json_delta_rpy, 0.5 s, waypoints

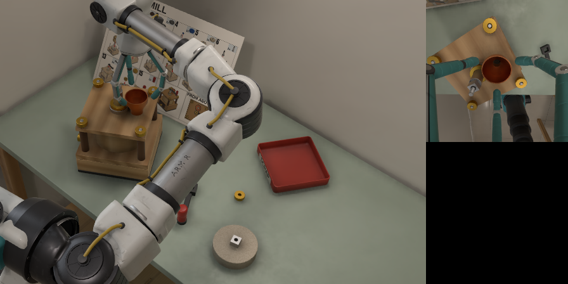R 578 76 235, 0 0 -100, -62 -79 0, 72, tips 0 -42 199, 37 21 200, -37 21 200. Camera -316 -581 1272, 61 29 -74, 50 -86 7

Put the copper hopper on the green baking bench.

{"arm": {"position": {"x": 0.4, "y": -0.8, "z": -16.6}, "grip": 0.30, "thumb": {"thumb_x": 0.0, "thumb_y": 8.7, "thumb_z": 0.0}, "index": {"index_x": -7.4, "index_y": -4.4, "index_z": 0.1}, "middle": {"middle_x": 6.9, "middle_y": -4.4, "middle_z": 0.1}}}
